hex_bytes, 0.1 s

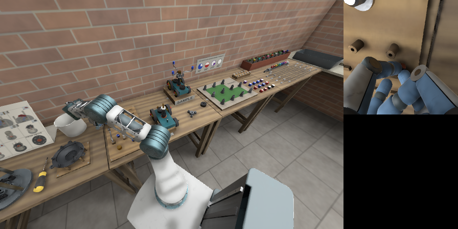R -494 678 556, 9 94 33, -96 0 28, 0, tips 0 -11 157, -23 0 98, 0 8 156, -35 0 158. Base. Head -54 46. Camera 1559, 0 72 69, 100 0 0

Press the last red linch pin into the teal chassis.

8228237F27DD8017A6E8E8007EF80A80080080080082A80E8008008008008007FD800800
